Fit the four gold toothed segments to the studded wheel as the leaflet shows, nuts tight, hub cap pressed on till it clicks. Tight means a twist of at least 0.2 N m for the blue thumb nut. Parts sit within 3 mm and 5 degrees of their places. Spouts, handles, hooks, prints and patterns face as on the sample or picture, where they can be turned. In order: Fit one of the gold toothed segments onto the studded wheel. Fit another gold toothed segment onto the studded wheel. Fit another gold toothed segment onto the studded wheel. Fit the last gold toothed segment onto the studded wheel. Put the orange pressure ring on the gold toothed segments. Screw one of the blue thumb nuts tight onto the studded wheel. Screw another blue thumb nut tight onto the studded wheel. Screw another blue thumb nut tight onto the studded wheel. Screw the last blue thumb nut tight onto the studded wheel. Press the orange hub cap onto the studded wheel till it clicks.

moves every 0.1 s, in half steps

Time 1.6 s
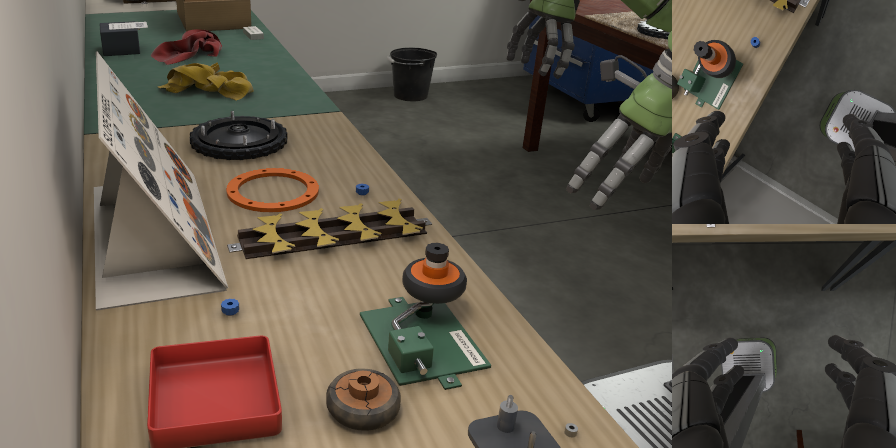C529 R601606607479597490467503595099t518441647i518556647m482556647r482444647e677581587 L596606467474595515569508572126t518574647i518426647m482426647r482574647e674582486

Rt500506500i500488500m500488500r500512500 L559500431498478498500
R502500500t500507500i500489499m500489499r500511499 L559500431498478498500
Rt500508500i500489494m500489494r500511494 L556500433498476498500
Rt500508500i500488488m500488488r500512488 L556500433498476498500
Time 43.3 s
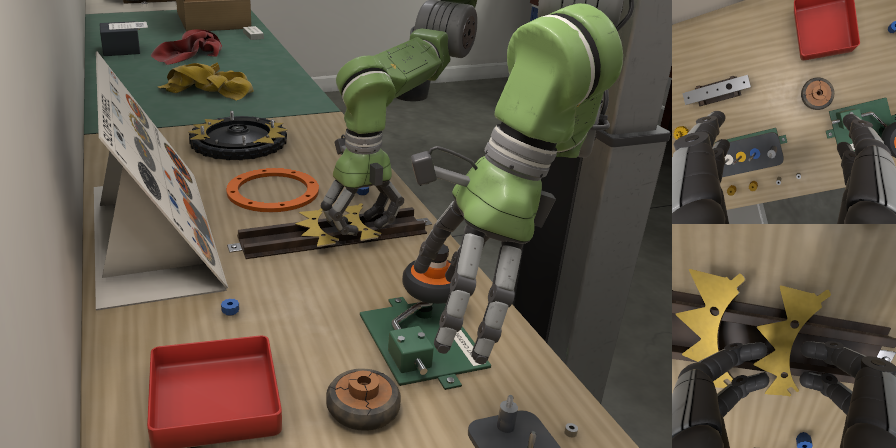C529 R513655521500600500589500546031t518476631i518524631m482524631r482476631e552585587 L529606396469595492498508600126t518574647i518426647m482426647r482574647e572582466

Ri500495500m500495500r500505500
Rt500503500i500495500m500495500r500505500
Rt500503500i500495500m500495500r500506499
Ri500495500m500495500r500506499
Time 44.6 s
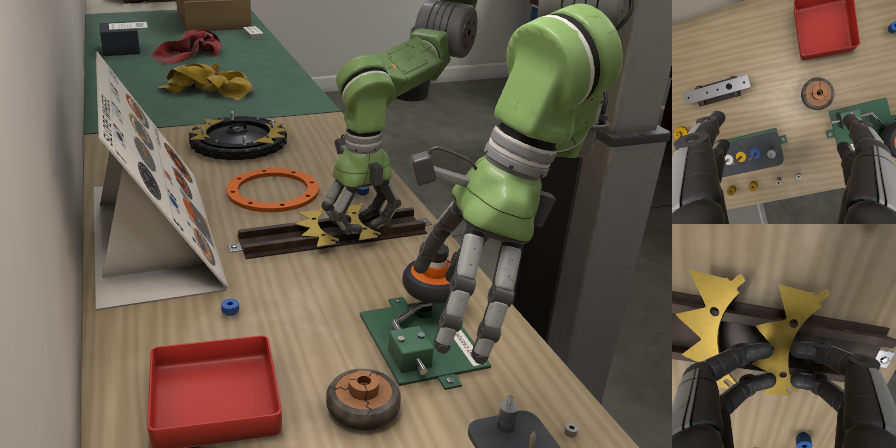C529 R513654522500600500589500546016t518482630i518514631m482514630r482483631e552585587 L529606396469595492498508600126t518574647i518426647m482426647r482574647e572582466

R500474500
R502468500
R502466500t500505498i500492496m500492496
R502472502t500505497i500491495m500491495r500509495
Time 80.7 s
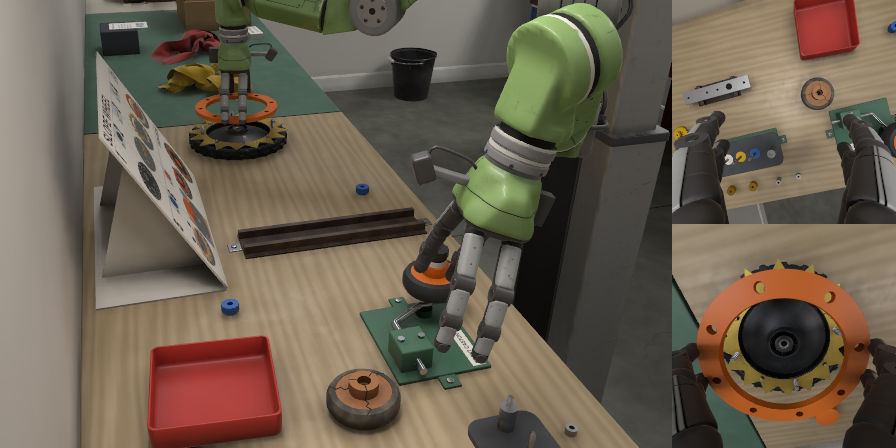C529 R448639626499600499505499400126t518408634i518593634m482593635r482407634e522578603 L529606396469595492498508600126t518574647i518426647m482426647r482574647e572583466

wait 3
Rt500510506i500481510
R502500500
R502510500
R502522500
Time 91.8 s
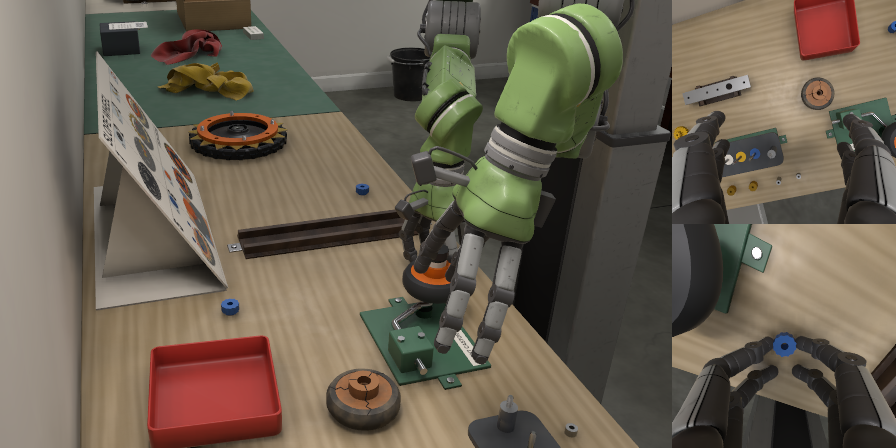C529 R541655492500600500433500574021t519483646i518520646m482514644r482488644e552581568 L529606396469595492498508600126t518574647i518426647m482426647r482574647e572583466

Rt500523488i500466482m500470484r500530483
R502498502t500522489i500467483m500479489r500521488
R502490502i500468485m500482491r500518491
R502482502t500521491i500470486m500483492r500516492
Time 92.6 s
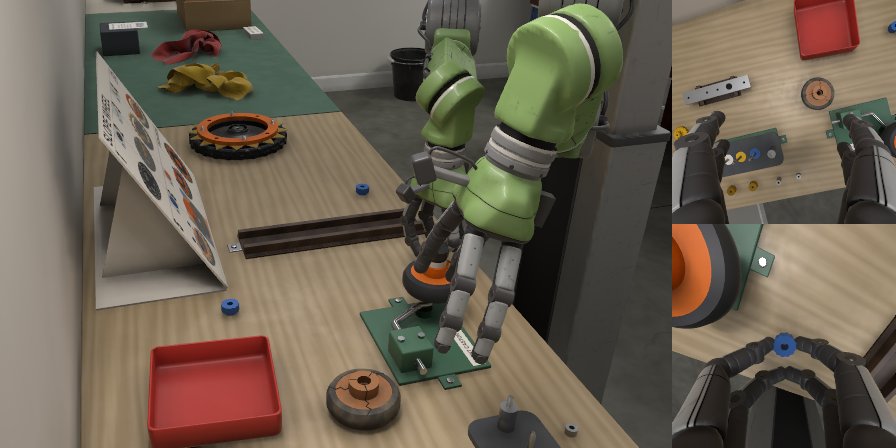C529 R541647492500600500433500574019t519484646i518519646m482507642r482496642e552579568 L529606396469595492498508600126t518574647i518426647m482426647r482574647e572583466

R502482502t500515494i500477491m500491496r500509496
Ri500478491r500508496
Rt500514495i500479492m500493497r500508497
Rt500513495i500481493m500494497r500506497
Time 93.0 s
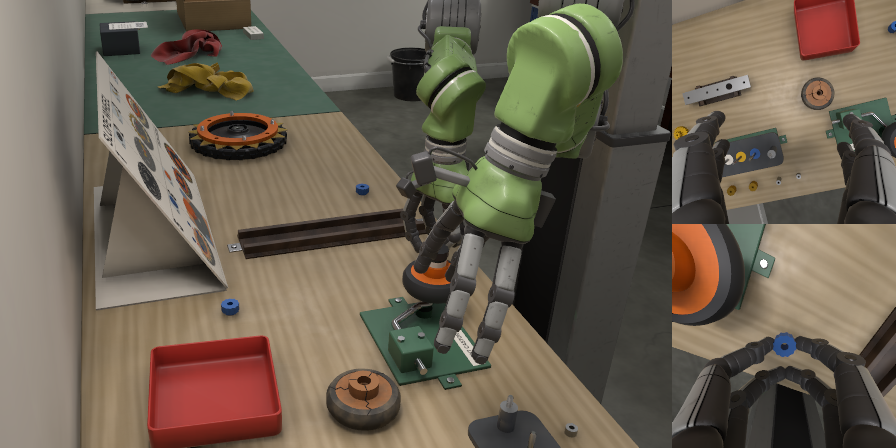C529 R541646492500600500433500574020t519483646i518519646m482507643r482495642e552579569 L529606396469595492498508600126t518574647i518426647m482426647r482574647e572583466

R501496504t500512496i500482494m500495498r500505498
R494486511500502500500t500511496i500484495m500497499r500504499
R486476522500504500500t500510496i500485495m500498499r500502499
R473464540500506500500t500509497i500487496m500499500r500501500
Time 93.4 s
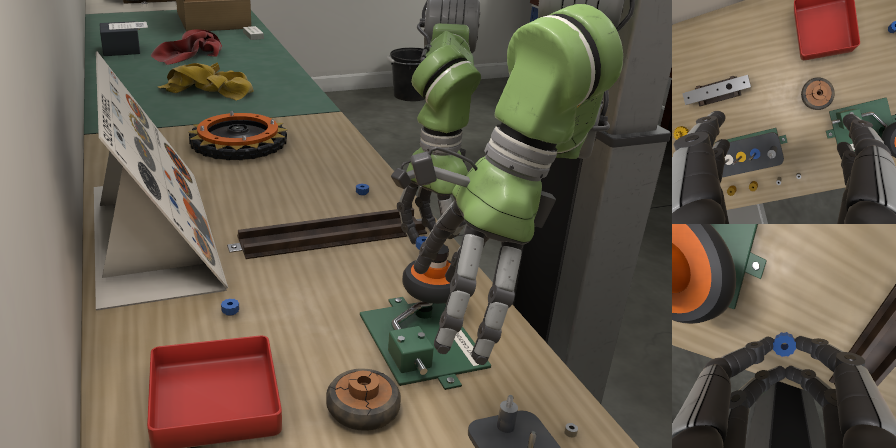C529 R539642495500600500435500576020t519483647i518519647m482508643r482495643e552579571 L529606396469595492498508600126t518574647i518426647m482426647r482574647e572583466

R462458559500508500500t500507497i500489496m500501500r500499500
R450466573500510502500t500507498i500490497m500502501r500498501
R444480584500510500500t500506498i500491497m500503501r500497501
R440492588502510500500t500507498i500490497m500501500r500499500
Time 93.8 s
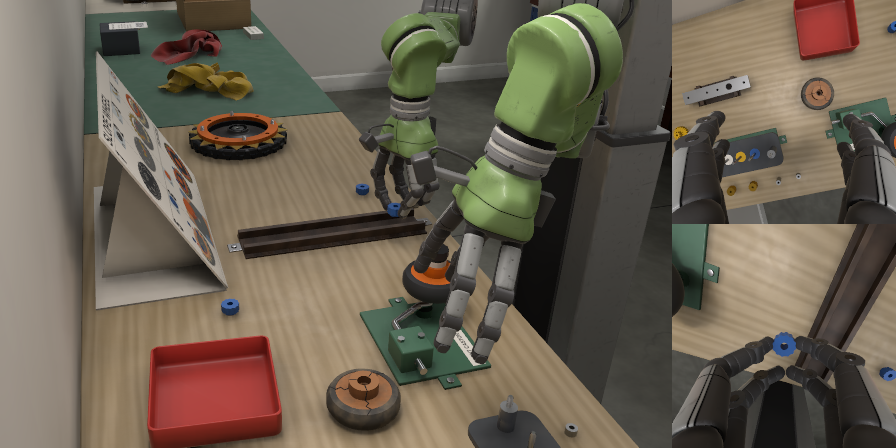C529 R528636511501600499440501580021t519482647i518519647m482510644r482493644e553579583 L529606396469595492498508600126t518574647i518426647m482426647r482574647e572583466

R440498588502510500500
R440500588502510502500
R439502590502510502500t500508497m500499500r500501500
R439502590502510500500
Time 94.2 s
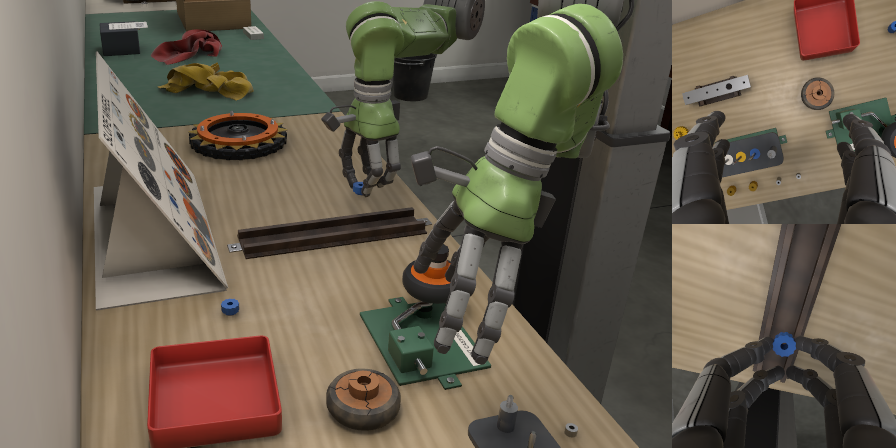C529 R514636530500600499447501585021t519483647i518519647m482510644r482493643e556578594 L529606396469595492498508600126t518574647i518426647m482426647r482574647e572583466

R439500590502510500500
R439500590502510502500
R437500589502510502500
R437502591502510500500t500506498i500491497m500502500r500498500
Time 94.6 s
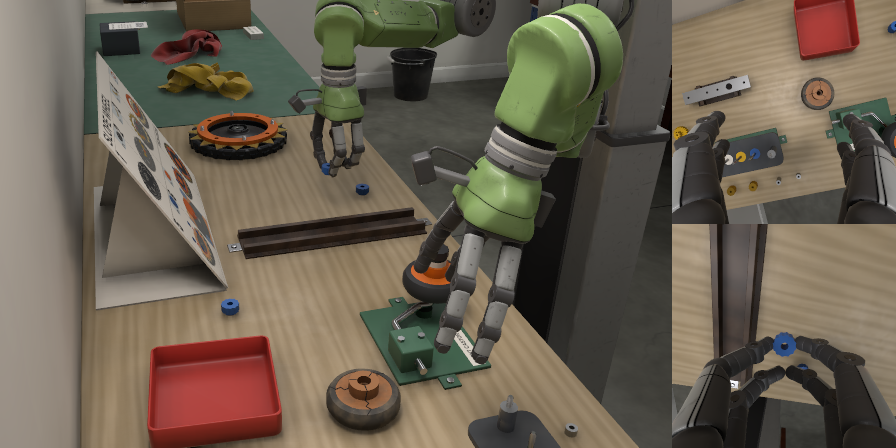C529 R501636548500600499453501588021t519483647i518519647m482509644r482493644e561577597 L529606396469595492498508600126t518574647i518426647m482426647r482574647e572582466

R439502592502510500500e505490493
R439500590502510502500i500492497m500502501r500498501
R437500589502510502500t500507498i500490497m500499500r500501500
R439502590502510502500t500509497i500486496m500496499r500504499
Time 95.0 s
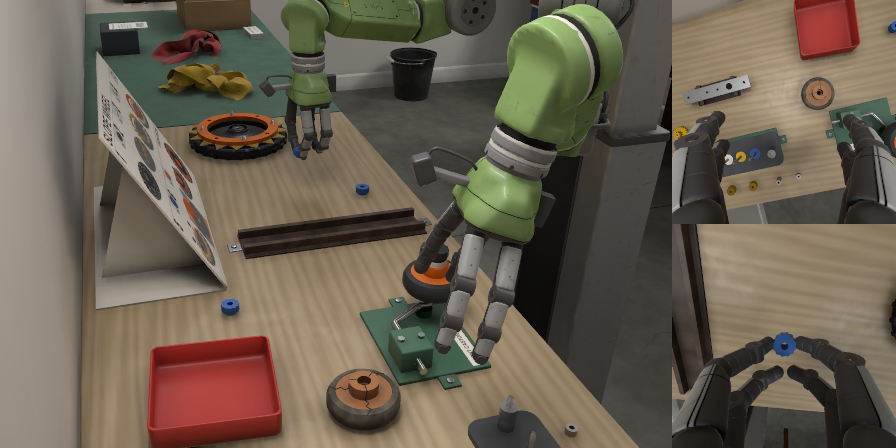C529 R487636567500600499460501592021t519483647i518520647m482510644r482492644e560575594 L529606396469595492498508600126t518574647i518426647m482426647r482574647e572582466

R439502592502510500500i500486495m500495498r500505498
R437500591502510500500i500487496m500498499r500502499
R437500589502510502500t500507497i500490496m500501500r500499500
R439500590502510502500t500505498i500492497m500504501r500496501
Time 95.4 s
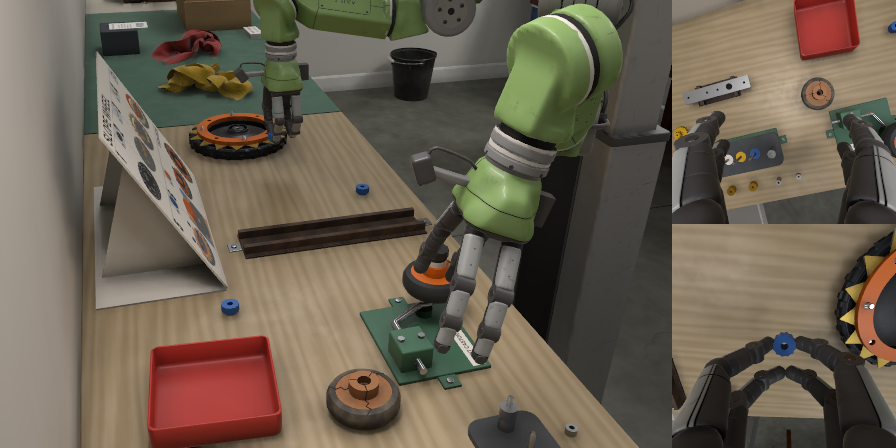C529 R474636586500600499467501594021t519483647i518519647m482509643r482494643e552575592 L529606396469595492498508600126t518574647i518426647m482426647r482574647e572582466

R443500592502510500500i500494498m500504502r500495502
R446498597502510500500t500506498i500492498m500502501r500498501
R452498598502510502500t500510496i500487495m500496498r500504498
R458498599502510502500t500511496i500484495m500492497r500508497
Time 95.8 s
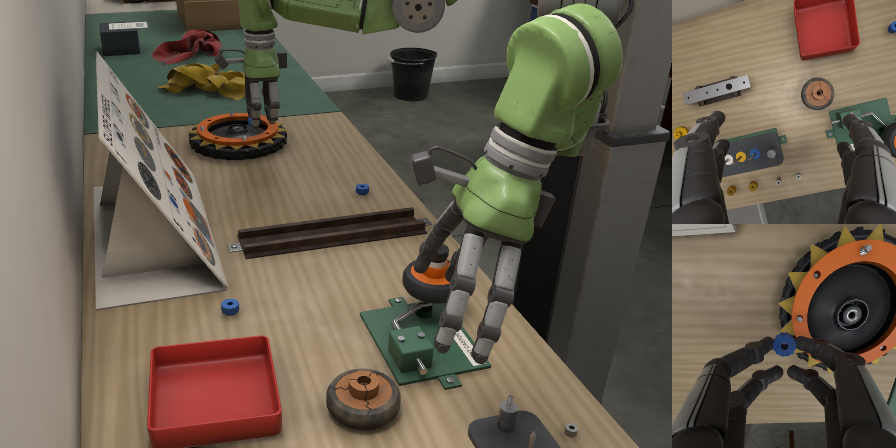C529 R463636607500600499475501597020t519483646i518519646m482510644r482492643e540574595 L529606396469595492498508600126t518574647i518426647m482426647r482574647e572582466

R462498601502510500500t500511496i500484494
R464496602502510500500t500511496i500483494m500495498r500505498
R466496602502510500500i500484495
R468496598502510500500t500510497i500486495m500498499r500502499
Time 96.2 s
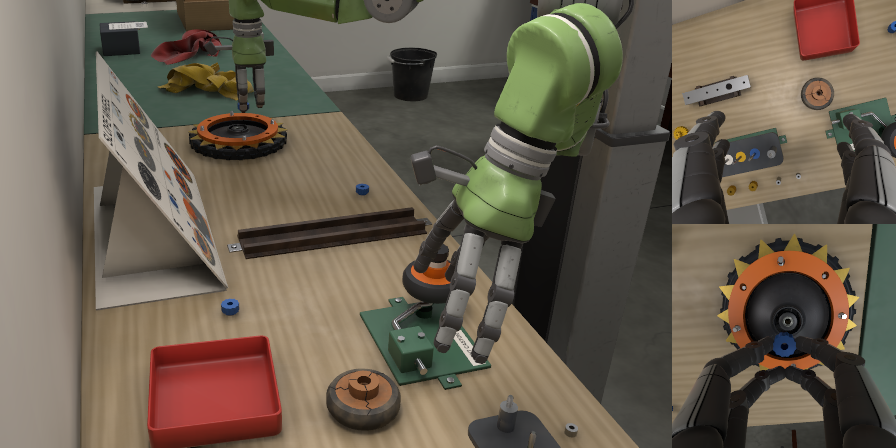C529 R455636628501600499482501598020t519483646i518519647m482507643r482495643e528572602 L529606396469595492498508600126t518574647i518426647m482426647r482574647e572582466

R471496593502510502500t500509497i500487496m500499500r500501500
R478498577502508502500t500508497i500488496m500501500r500499500
R483500560502506500500t500507498i500490497m500502501r500499501
R490506537t500506498i500492497m500503501r500497501
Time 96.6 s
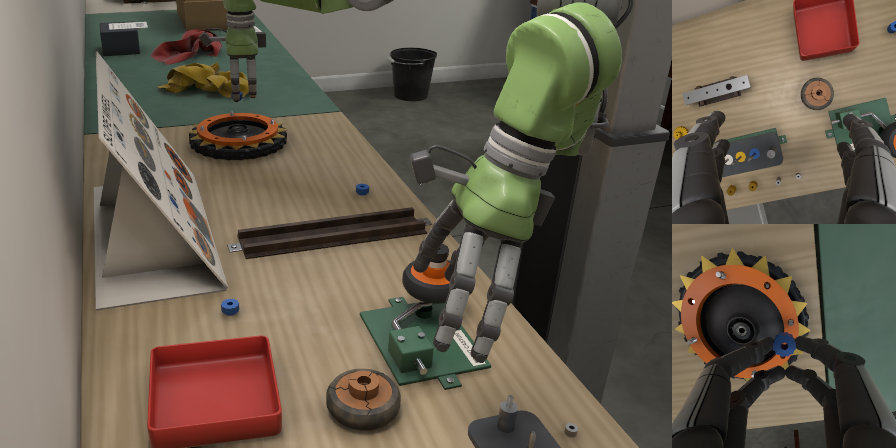C529 R450636644500600500487501599021t519483647i518519647m482509644r482493644e519568610 L529606397469595492498508600126t518574647i518426647m482426647r482574647e572582466

R495512517i500492498m500503501r500497501
R499510506t500505498i500493498m500503501r500497501
hold
R502498498500502502500t500506498i500491497m500500501r500499500
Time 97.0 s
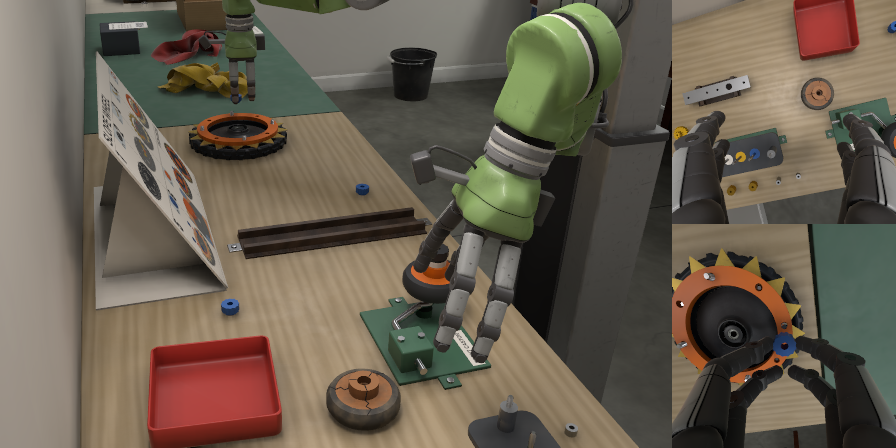C529 R449638645500600500488500599021t519483647i518520647m482512645r482491645e518568611 L529606396469595492498508600126t518574647i518426647m482426647r482574647e572582466

Rt500508497i500489496m500497499r500503499
Rt500509497i500487496m500495498r500505498
Ri500488496m500496498r500504498
Rt500508497m500499499r500502499
Ri500490497m500501501r500499501
Rt500507498
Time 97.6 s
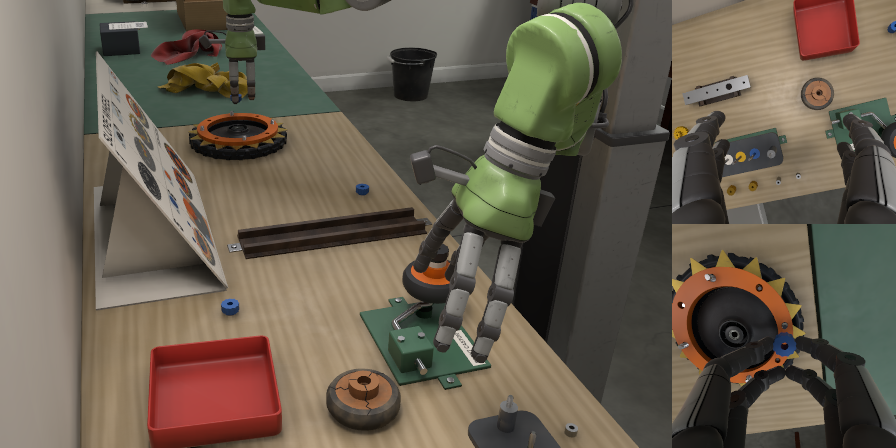C529 R449638645500600500488500599021t519483647i518519647m482509644r482493644e518568611 L529606396469595492498508600126t518574647i518426647m482426647r482574647e572582466

hold
R502500502500498500500t500506498i500491497m500501500r500499500
R500504502500494500500t500505498i500492498m500502501r500498501
R496508501500492500500i500494498m500504501r500496501
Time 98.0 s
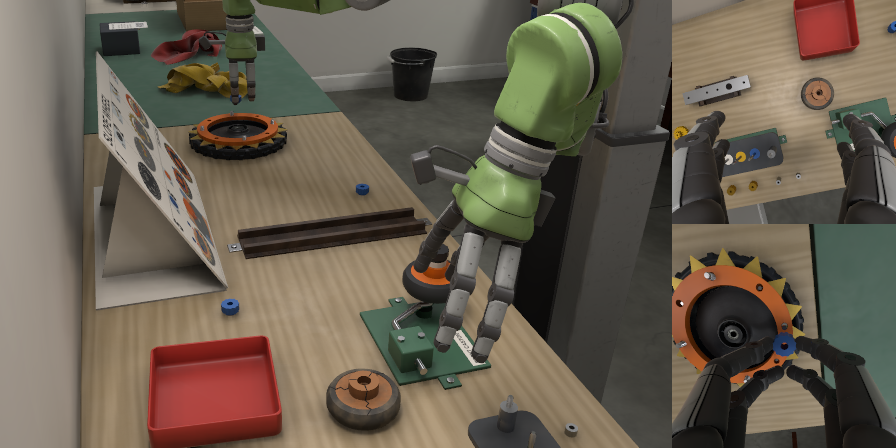C529 R449638645500600500485500599021t519483647i518520647m482511645r482492644e518568611 L529606396469595492498508600126t518574647i518426647m482426647r482574647e572582466

R490512500500488500500t500504498m500504501r500496501
R488516502500484500500t500504499i500495499
R490516502502486500500t500506498i500491497m500499499r500501499
R496514501502490500500t500510497i500486495m500493497r500507497
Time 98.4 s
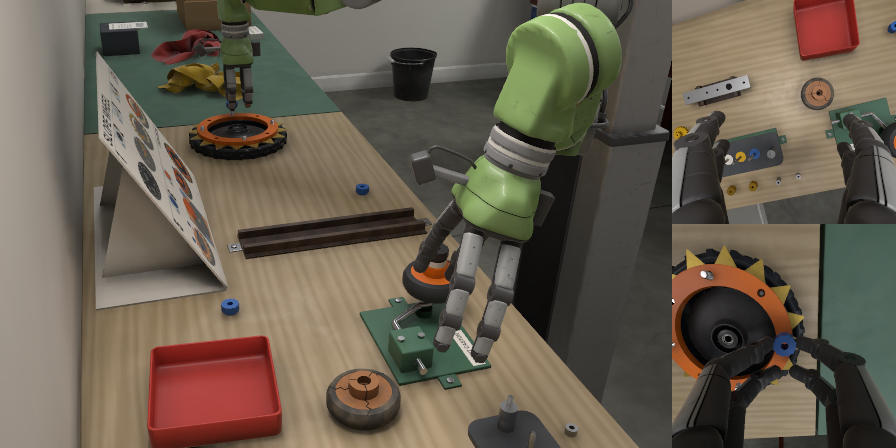C529 R446642645500600500476500597021t519483647i518520647m482513645r482489645e515568612 L529606396469595492498508600126t518574647i518426647m482426647r482574647e572582466

R500510500t500512495i500482493m500489495r500511495
R502510500m500491497
R502510500t500511496i500484495m500496499r500504499
R502510500t500510497i500485496m500498500r500502500
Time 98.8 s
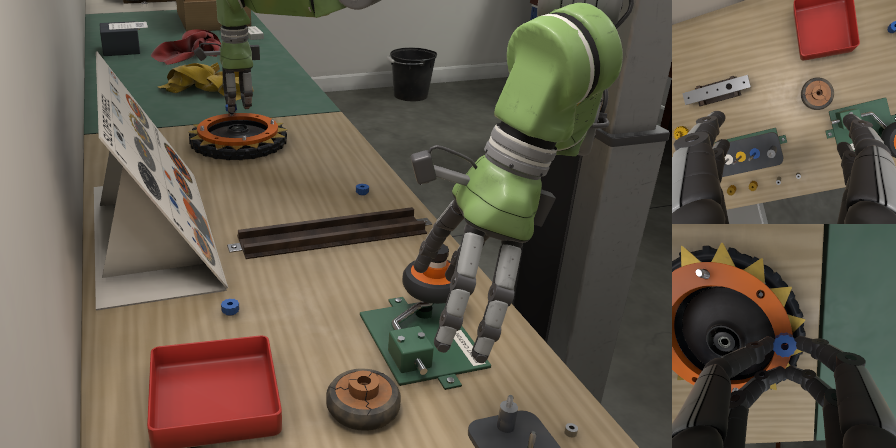C529 R446644645500600500475500597020t519483647i518519646m482508643r482495643e515568612 L529606396469595492498508600126t518574647i518426647m482426647r482574647e572582466

Rt500509497i500486496
Rt500508497i500488496m500499500r500501500
Rt500507498i500490497m500502501r500498501
Rt500506498i500492498m500504501r500496501
R502504500500504500500t500504499i500495499m500505502r500495502
R503504494500540500500i500496499m500505502r500495502
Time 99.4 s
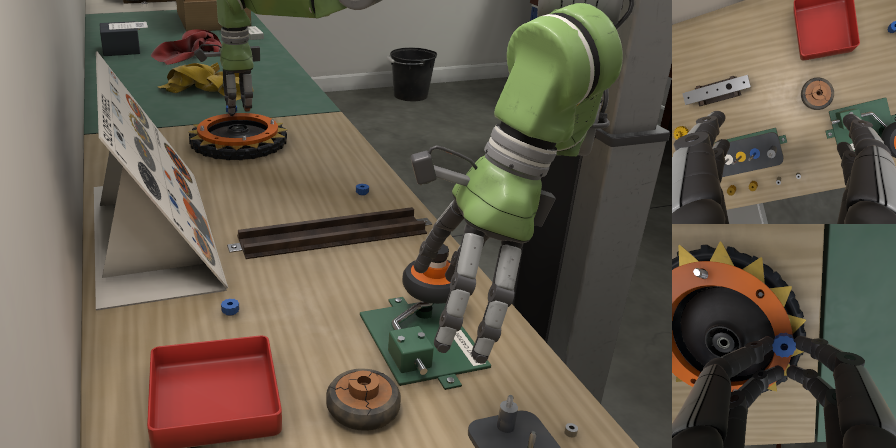C529 R446644645500600500476499597021t518482647i518519647m482511644r482491644e515568612 L529606396469595492498508600126t518574647i518426647m482426647r482574647e572582466

R502502488500582500500i500494499m500502501r500498501
R498502486500604500500t500506498i500493498
R496504485498610500500m500499499r500501499
R494502487498610500500
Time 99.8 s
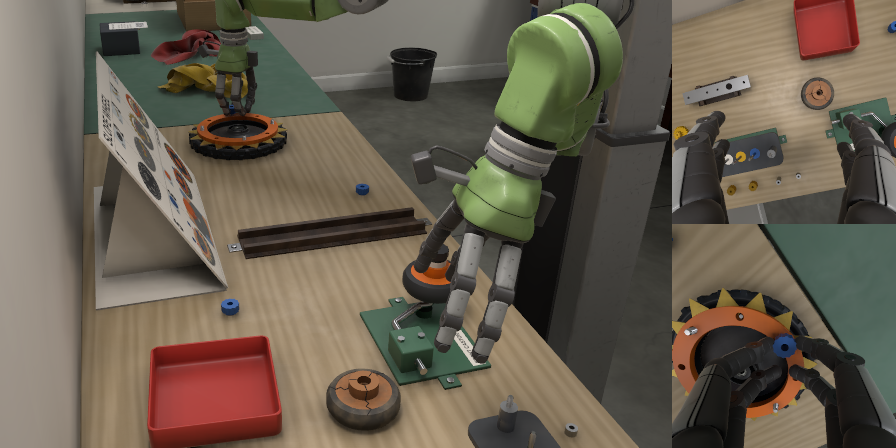C529 R446645642500600500543500590021t518483647i518520647m482513645r482489645e515570611 L529606396469595492498508600126t518574647i518426647m482426647r482574647e572582466

R492502489500610500500
R489502492500610500500t500507498i500490497m500497499r500503499
R487502494498608500500t500508497i500488496m500496498r500504498
R486502498498610500500t500509497i500487496m500495498r500505498
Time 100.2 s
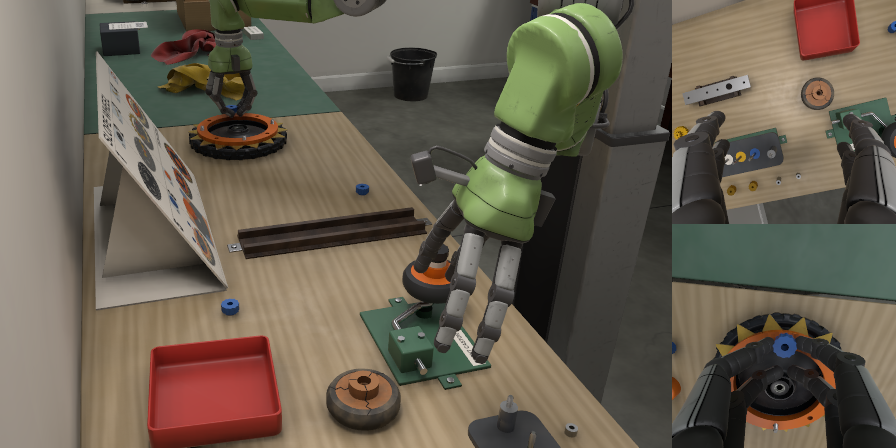C529 R443645641500600501592500540021t518483647i518520647m482511644r482491644e513571611 L529606396469595492498508600126t518574647i518426647m482426647r482574647e572582466

R486502500500610500500t500508497i500488496m500497499r500503499
R485502504500610500500m500499500r500501500
R487502506500610500500t501507498
R488502510500608500500i500489497m500501501r500499501
